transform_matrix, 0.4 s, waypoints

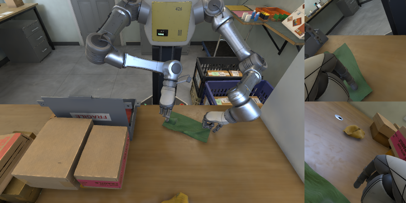R 567 -11 81, 0 0 -100, 97 -24 0, 31, tips 13 18 134, 16 83 135, 7 47 80, -11 44 71. L 598 208 17, 1 2 -100, 49 87 2, 16, tips 15 -28 134, 16 -74 135, 7 -47 81, -11 -43 71. Base. Camera 1099 -71 682, -72 -3 -69, -3 100 -1
right matrix: 0.242 0.970 0.001 0.567 0.970 -0.242 0.002 -0.011 0.002 0.001 -1.000 0.081; gripper: 0.031; thumb: 0.013 0.018 0.134; index: 0.016 0.083 0.135; middle: 0.007 0.047 0.080; ring: -0.011 0.044 0.071
left matrix: -0.873 0.488 0.009 0.598 0.488 0.873 0.022 0.208 0.003 0.023 -1.000 0.017; gripper: 0.016; thumb: 0.015 -0.028 0.134; index: 0.016 -0.074 0.135; middle: 0.007 -0.047 0.081; ring: -0.011 -0.043 0.071
base: 0.000 0.000 0.000

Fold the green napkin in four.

right matrix: 0.242 0.970 0.001 0.567 0.970 -0.242 0.001 -0.011 0.001 0.001 -1.000 0.081; ring: -0.011 0.044 0.072
left matrix: -0.895 0.446 0.010 0.605 0.446 0.895 0.023 0.231 0.001 0.025 -1.000 0.015; gripper: 0.015; thumb: 0.015 -0.029 0.134; index: 0.016 -0.072 0.135; ring: -0.011 -0.043 0.070
